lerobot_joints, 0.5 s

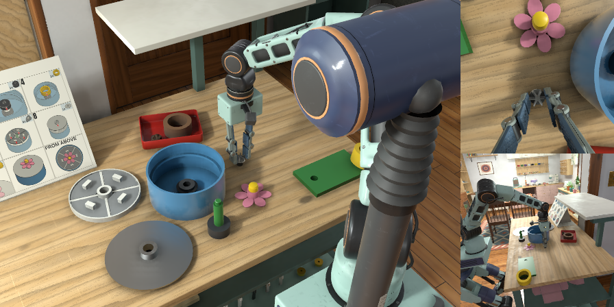R joints 45 43 59 101 -41 61 29, 521 -27 41, -1 1 -100, 0 100 1, 28. Torso joints 222. Camera -370 543 932, 65 -40 -64, -53 -85 -1
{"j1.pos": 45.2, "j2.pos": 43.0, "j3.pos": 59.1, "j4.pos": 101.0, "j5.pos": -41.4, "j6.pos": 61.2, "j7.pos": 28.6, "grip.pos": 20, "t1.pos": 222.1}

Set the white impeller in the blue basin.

{"j1.pos": 46.9, "j2.pos": 37.7, "j3.pos": 63.6, "j4.pos": 96.9, "j5.pos": -35.6, "j6.pos": 68.7, "j7.pos": 25.5, "grip.pos": 0, "t1.pos": 221.6}
